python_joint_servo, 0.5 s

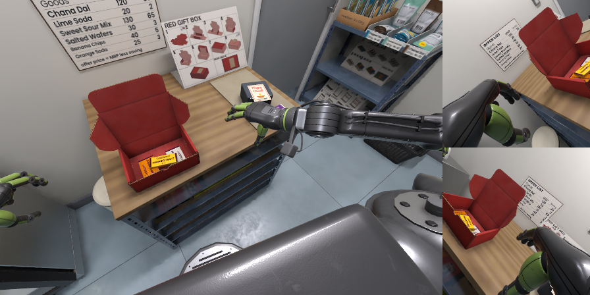R joints 56 86 -75 135 37 -22 43, 412 -211 1019, 35 24 -91, 74 53 42, 96, tips 15 -12 123, 21 106 124, 4 106 125, -13 107 121, -27 102 104. L joints -51 61 43 136 55 -34 16, 381 344 1017, 41 -10 -91, -88 23 -42, 57, tips 15 -11 125, 23 -83 126, 6 -83 125, -10 -40 66, -21 -39 59. Torso joints 475. Base. Head -20 54. Camera 89 -24 1434, 55 -20 -81, -34 -94 0
right.servo_j([0.981, 1.497, -1.303, 2.358, 0.639, -0.385, 0.756])
right.gripper.move(0.096)
right.move_thumb(0.015, -0.012, 0.123)
right.move_index(0.021, 0.106, 0.124)
right.move_middle(0.004, 0.106, 0.125)
right.move_ring(-0.013, 0.107, 0.121)
right.move_little(-0.027, 0.102, 0.104)
left.servo_j([-0.893, 1.062, 0.752, 2.376, 0.957, -0.594, 0.283])
left.gripper.move(0.057)
left.move_thumb(0.015, -0.011, 0.125)
left.move_index(0.023, -0.083, 0.126)
left.move_middle(0.006, -0.083, 0.125)
left.move_ring(-0.010, -0.040, 0.066)
left.move_little(-0.021, -0.039, 0.059)
torso.move(0.475)
base.move(0.000, 0.000, 0.000)
head.move(-0.343, 0.942)

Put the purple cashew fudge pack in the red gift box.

right.servo_j([1.047, 1.497, -1.313, 2.195, 1.035, -0.395, 0.416])
right.gripper.move(0.079)
right.move_thumb(0.015, -0.001, 0.124)
right.move_index(0.021, 0.093, 0.125)
right.move_middle(0.004, 0.093, 0.125)
right.move_ring(-0.013, 0.093, 0.121)
right.move_little(-0.028, 0.093, 0.108)
left.servo_j([-0.892, 1.062, 0.751, 2.376, 0.956, -0.594, 0.284])
left.move_thumb(0.015, -0.012, 0.124)
left.move_little(-0.022, -0.040, 0.058)
